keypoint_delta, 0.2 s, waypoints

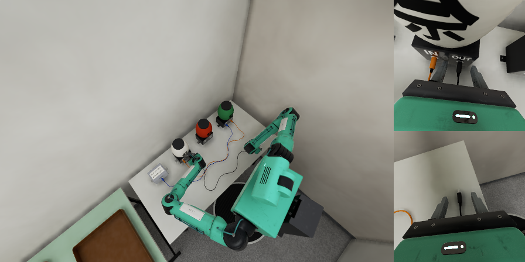R 438 1407 576, 55 74 38, 57 0 -82, 58. L -151 1393 489, -45 74 51, 75 0 66, 58. Base. Camera 2202, -6 88 47, 100 7 0

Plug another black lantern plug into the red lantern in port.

R501503503520500473483500523 L500500500500500500500500500 B500500500
